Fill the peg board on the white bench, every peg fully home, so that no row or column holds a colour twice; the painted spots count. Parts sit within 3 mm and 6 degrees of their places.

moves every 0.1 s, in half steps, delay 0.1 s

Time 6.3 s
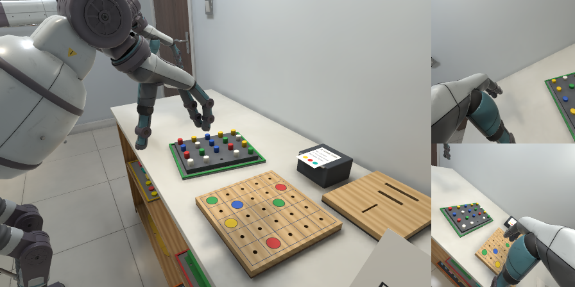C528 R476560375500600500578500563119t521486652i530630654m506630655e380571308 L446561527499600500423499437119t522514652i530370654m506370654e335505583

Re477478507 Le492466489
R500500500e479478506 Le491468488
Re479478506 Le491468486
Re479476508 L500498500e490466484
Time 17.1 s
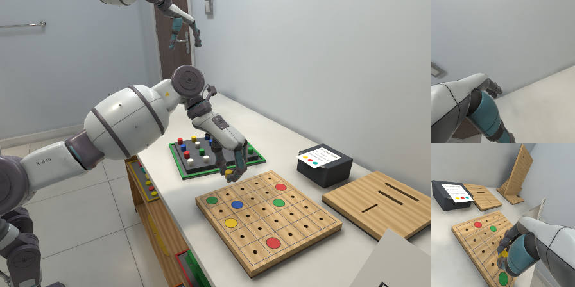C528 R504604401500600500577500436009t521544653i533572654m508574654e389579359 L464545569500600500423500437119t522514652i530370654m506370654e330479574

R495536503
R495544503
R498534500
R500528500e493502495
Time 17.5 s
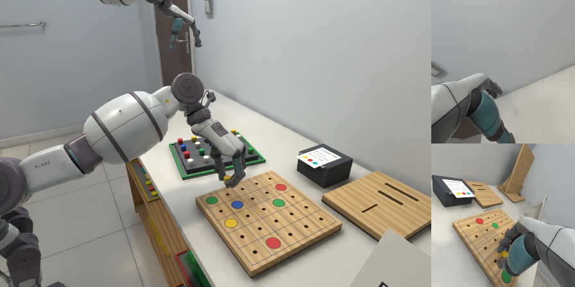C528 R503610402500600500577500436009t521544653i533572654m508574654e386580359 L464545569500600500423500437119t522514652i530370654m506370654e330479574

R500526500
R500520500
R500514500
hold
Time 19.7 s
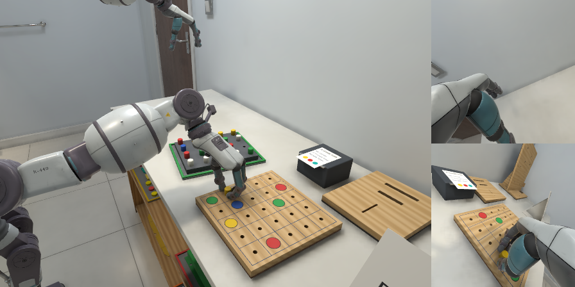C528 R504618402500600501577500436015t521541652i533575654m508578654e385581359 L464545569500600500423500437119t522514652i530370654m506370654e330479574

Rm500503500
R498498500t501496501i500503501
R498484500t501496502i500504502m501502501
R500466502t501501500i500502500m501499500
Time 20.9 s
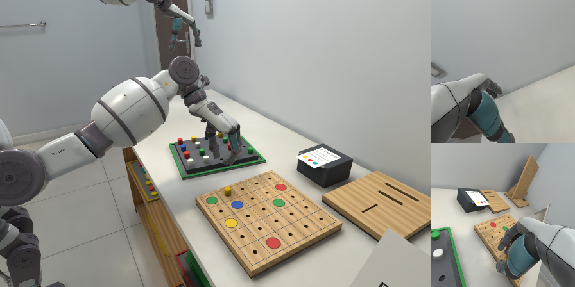C528 R500601424500600500581500442022t521537653i533579655m509579654e392580371 L464545569499600500423500437119t522514652i530370654m506370654e330479574

R487500605500488500500e514500556
R485502605500488500500e516498556
R487500605500488500500e514498558
R486508601502488500500e508500560
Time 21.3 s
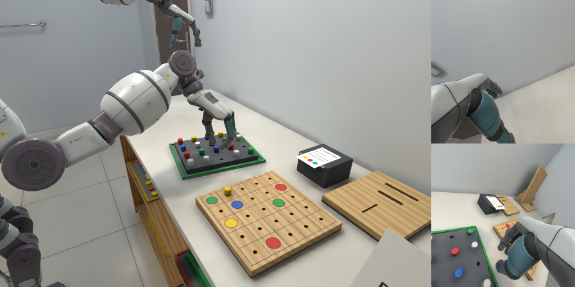C528 R498601446500600500586500448022t521537653i533579655m509579654e395580383 L464545568500600500423500437119t522514652i530370654m506370654e330479574

R488514592502490500500e505500554
R489524576502490500500
R492534553500492500500
R496538531
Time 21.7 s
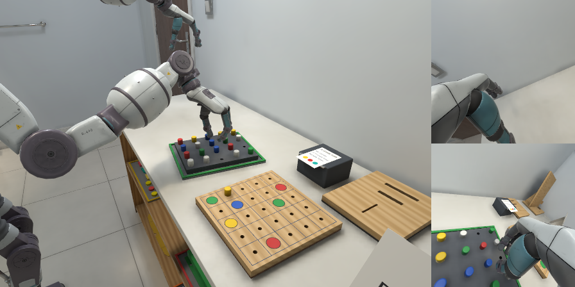C528 R495605462500600500589500454022t521537653i533579655m509579654e395580392 L464545569499600500423500437119t522514652i530370654m506370654e330479574

R499532515
R499524506
R498516500
R500510500
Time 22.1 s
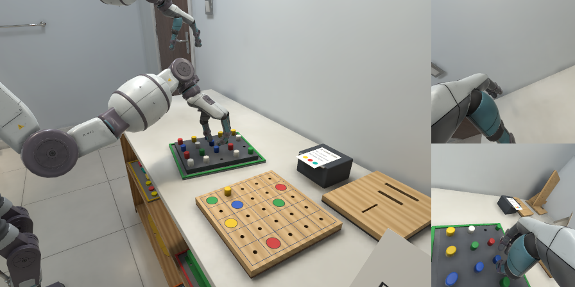C528 R495611464500600500589500455022t521537653i533579655m509579654e394581393 L464545569500600500423500437119t522514652i530370654m506370654e330479574

R500504500
hold
hold
R500518500
R500534500
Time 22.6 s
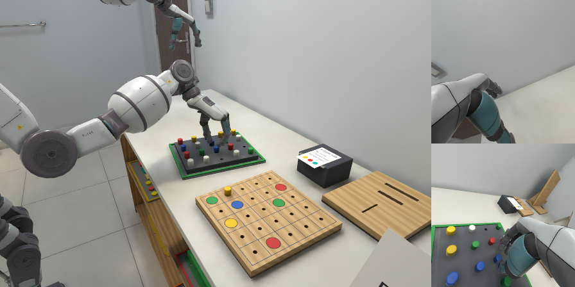C528 R495611464500600500589500455022t521537653i533579655m509579654e394581393 L464545569500600500423500437119t522514652i530370654m506370654e330479574

R500540500
R500528500
R500516500
R500510500
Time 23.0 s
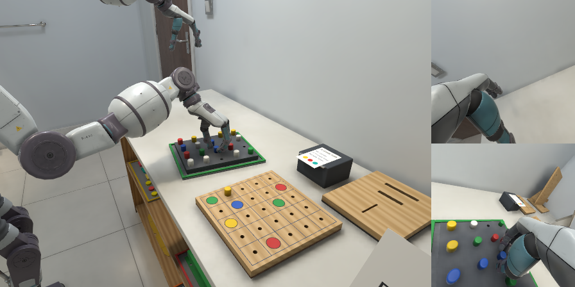C528 R495618464500600500589500455022t521537653i533579655m509579654e392582393 L464545569500600500423500437119t522514652i530370654m506370654e330479574

hold
hold
Ri500501500
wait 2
Rt500503500i500497500m500497500
Rt500504500i500495500m500495500
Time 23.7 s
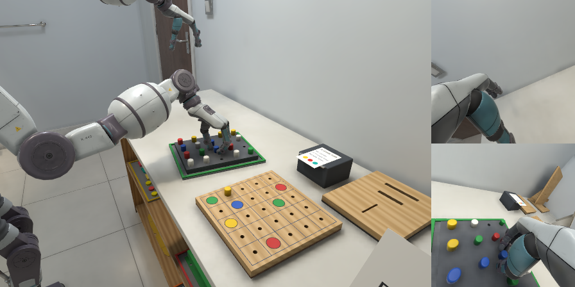C528 R495619464500600500589500455021t521537653i533579655m509579654e392582393 L464545569500600500423500437119t522514652i530370654m506370654e330479574

Rm500495500
Rt500503500i500496500m500496500
Rt500503500m500499500
Rt501509498i499495499m500496498
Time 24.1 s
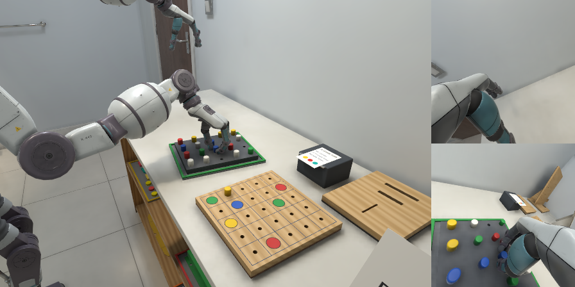C528 R495619464500600500589500455013t522541653i534574655m509574655e392582393 L464545569500600500423500437119t522514652i530370654m506370654e330479574

Rt502518494i498491497m499491496
Rt502521492i498489496m499489495
R500496500t501517494i499490496m499491496
R500486500i499489496
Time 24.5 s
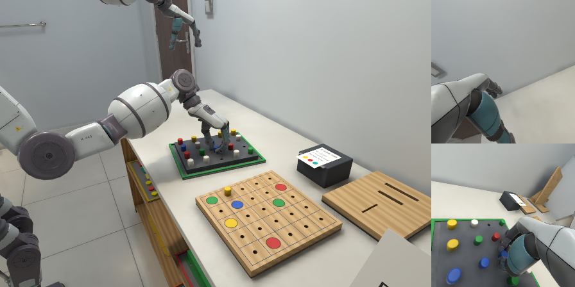C528 R495619464500600500589500455009t522544652i533574655m509573654e392582393 L464545569500600500423500437119t522514652i530370654m506370654e330479574

R500472500t501514496
R500458500i498490497m500492497
R503446493i498491497m500493497e517490492
R507438482500502500500t501513496e520488488
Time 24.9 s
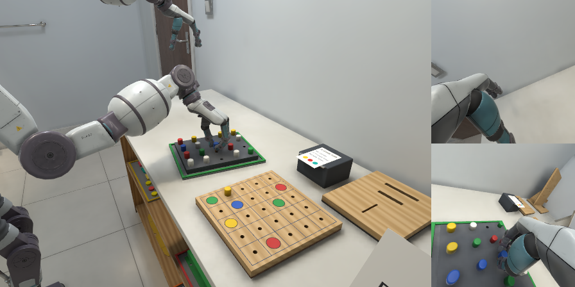C528 R495612464500600500589500455009t522544652i534573654m508572654e394581393 L464545569500600500423500437119t522514652i530370654m506370654e330479574

R514442458500506500500t501512497i498492498m500494498e520488479
R521456432500508502500t500511497i498493498m500495498e514490467
R528474410500510502500t500510497e511492453
R533488401500510502500t500509497i498494498m500496498e506492450
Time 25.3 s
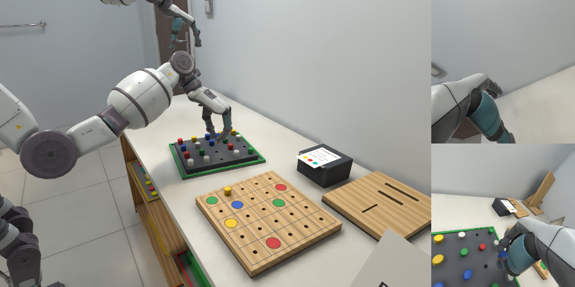C528 R499602454500600500587500451009t522543653i534573655m509572654e397579387 L464545569500600500423500437119t522514652i530370654m506370654e330479574

R534496399500512500500t500507498i499495498m500497499e504494448
R535498401500512500500t500506498e504492448
R533502401498512500500
R533502401498510500500
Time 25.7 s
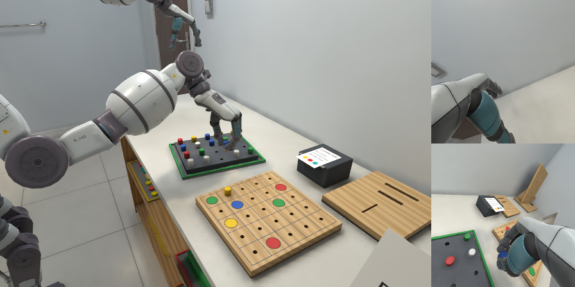C528 R505601434500600501583501444010t521542653i534573655m509572654e397578376 L464545568500600500423500437119t522514652i530370654m506370654e330479574

R531500404500510500500t501508498
R528506410500512500500t501509497i498495498m500496498
R525510425500510498500t501510497i498494498
R520518441498508498500
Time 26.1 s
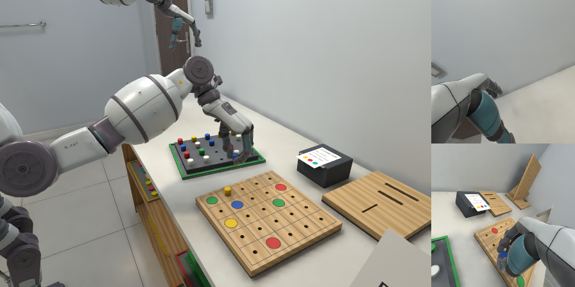C528 R512602415500600501579501438010t521543652i534573654m509572654e397577369 L464545568500600500423500437119t522514652i530370654m506370654e330479574

R514522458t501511497i499493498m500495498e498496478
R509522476t501512497e499498484
R504520489e496500493
R500516498e496502499
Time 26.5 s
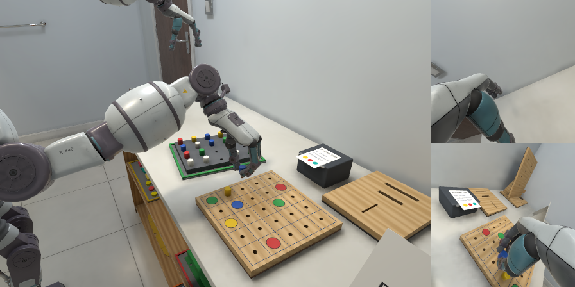C528 R514606407500600500577500436009t521543653i534573655m509572654e397576366 L464545569500600500423500437119t522514652i530370654m506370654e330479574

R500506502t501510497
Rt501509497m500496498
Rt501508498i498494498
Rm500497499
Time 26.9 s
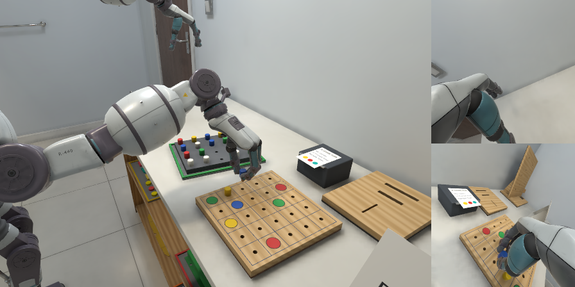C528 R514607407500600500577500436009t521543653i534573655m509572654e396576366 L464545569500600500423500437119t522514652i530370654m506370654e330479574

hold
R500504500
R498518500t501508498
R498532500
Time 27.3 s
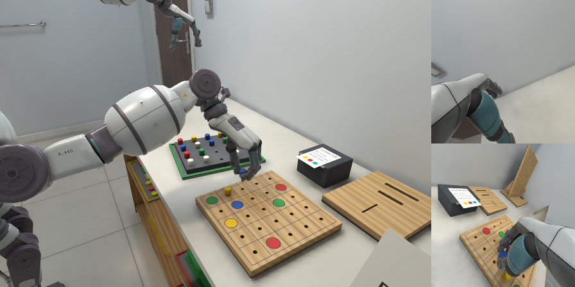C528 R514608407500600500577500436010t521543653i533573655m509572654e396577366 L464545569500600500423500437119t522514652i530370654m506370654e330479574

R498534500t501507498
R500528500i499495498
R500518500
R500514500
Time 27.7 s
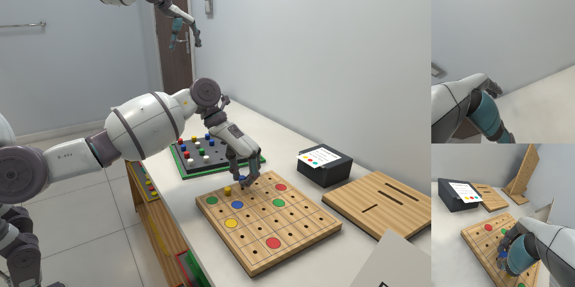C528 R514614407500600500577500436010t521542653i534573654m509572654e394578366 L464545569500600500423500437119t522514652i530370654m506370654e330479574

R500506500502502500500
Rt501508497i499494498
hold
Rt501509497
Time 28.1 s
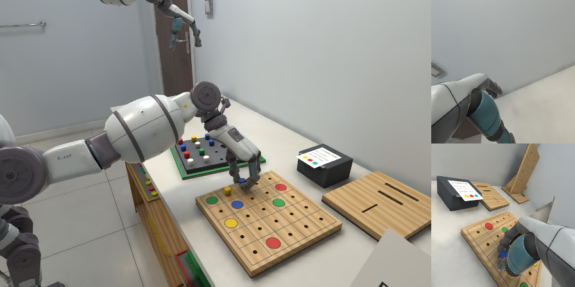C528 R514615407500600501577500436010t522543653i534573654m509572654e394578367 L464545569500600500423500437119t522514652i530370654m506370654e330479574

Rt501511497i498492498m500495498
R500508500t501513496i498491497
R500520500m500494498
R498524502
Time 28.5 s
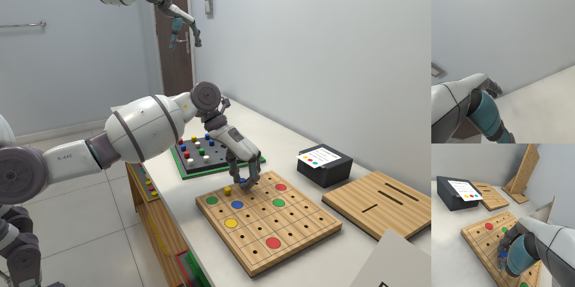C528 R514616407500600501577500436009t521543652i534573655m509572654e394578367 L464545569500600500423500437119t522514652i530370654m506370654e330479574

R500514502t501512497m500495498
hold
Ri499493498
Rt501511497m500496498
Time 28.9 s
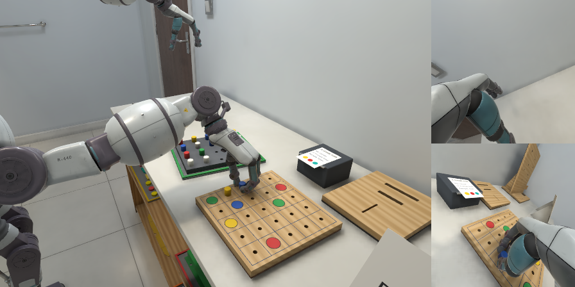C528 R514618407501600501577500436009t521543653i534572654m509572654e394578367 L464545568500600500423500437119t522514652i530370654m506370654e330479574

Rt501508498i499495499m500497499
Rt500503499i499498499m500499499
Rt500499500i500501500m500501500
hold
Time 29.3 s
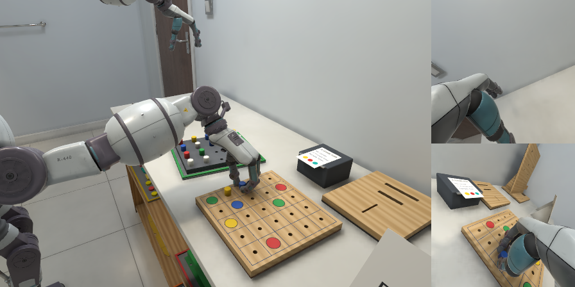C528 R514618407501600501577500436011t521542653i534573654m509573654e394578367 L464545569500600500423500437119t522514652i530370654m506370654e330479574

Rt500499500i500501500m500501500
Rt500499500i500502500m500501500
Rt500497500i500504500m500503500
Rt501495500i500505500m500504500
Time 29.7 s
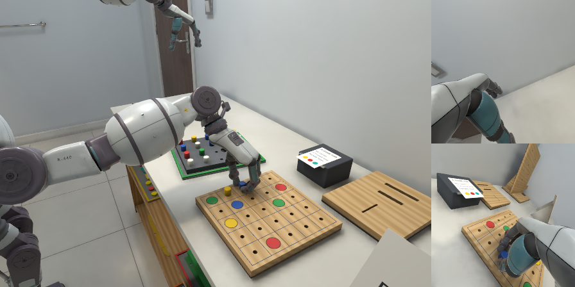C528 R514618407500600501577500436013t521541653i534575654m508575654e393578367 L464545569500600500423500437119t522514652i530370654m506370654e330479574

Rt501494500i500505500m500504500
Ri500505500m500504500
R500502500t500496500
R500490500t500497501
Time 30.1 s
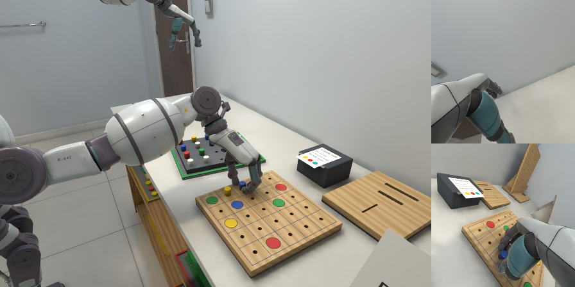C528 R514618407500600501577500436022t521537652i534579654m508579654e394578367 L464545569500600500423500437119t522514652i530370654m506370654e330479574

R500472500i500503501m501502501
R501448504t501506499i499499500m500498499
R499436515500498500500t501514497i499494499m500494498e520486500
R498436539498496500500t500501500i500498500m500499500
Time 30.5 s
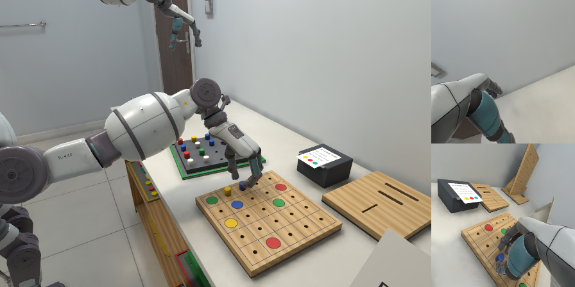C528 R514610409501600501577500436017t522541652i533579654m509577653e395577367 L464545569500600500423500437119t522514652i530370654m506370654e330479574

R497442566498494502500t500501500m500500501
R499460592500490502500t499493502m500503502
R498480611500486500500
R496496619500484500500m500501500
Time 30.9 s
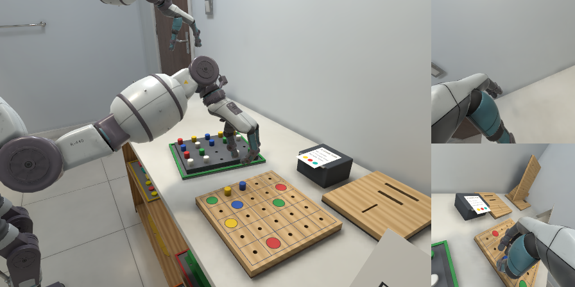C528 R514601425500600500581500441021t521538653i533579654m509579655e400576376 L464545569499600500423500437119t522514652i530370654m506370654e330479574

R498498617500482500500
R498506609500482500500e517494554
R497516597500484500500
R497528574502488500500
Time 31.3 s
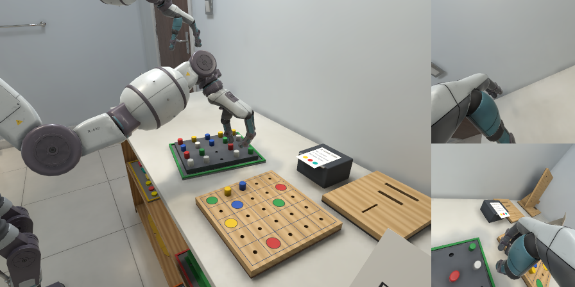C528 R513603447500600499587500451022t521537653i533579654m509579654e404575388 L464545569499600500423500437119t522514652i530370654m506370654e330479574

R499534553502490500500
R500536529
R499532513
R500520502
